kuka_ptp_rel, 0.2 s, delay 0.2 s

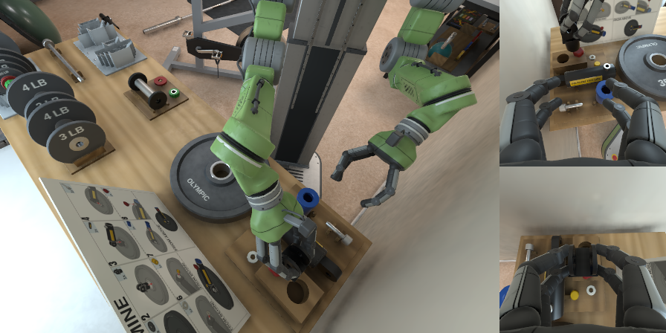R joints 0 13 28 67 61 -99 70, 655 -66 173, 38 51 -77, 80 -59 1, 31, tips 18 -24 146, 18 24 146, -18 24 146, -18 -24 146. L joints -4 -25 27 113 54 -88 73, 486 53 187, 57 -50 -65, -72 -69 -10, 68, tips 18 42 147, 18 -42 147, -18 -42 147, -18 42 147. Torso joints 799. Base. Camera 772 -169 653, -54 -3 -84, -16 98 7

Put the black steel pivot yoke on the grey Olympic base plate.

R: PTP_REL {A1 4.67, A2 -6.44, A3 1.42, A4 6.99, A5 4.63, A6 -5.72, A7 0.36}
R: GRIP(16.3)
L: PTP_REL {A1 -0.51, A2 3.25, A3 0.46, A4 -2.94, A5 1.84, A6 -4.82, A7 -4.05}
L: GRIP(67.7)
SET_torso({t1 -1.5})
